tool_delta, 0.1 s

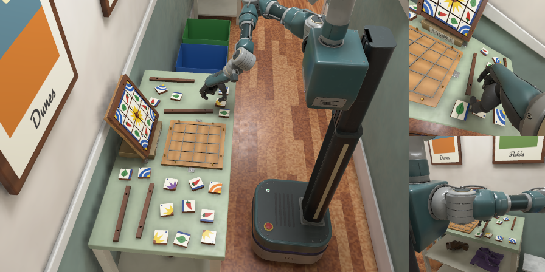R 32 1034 1129, -4 99 -14, -98 -1 21, 26, tips 16 19 114, 15 75 115, 6 44 73, -10 40 65, -21 39 59. Base. Camera 1105, 0 74 67, 100 0 0

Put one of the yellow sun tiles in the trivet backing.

R487498508500500500496t501507494i501494497m500500499r500500499l500500500 B500500500
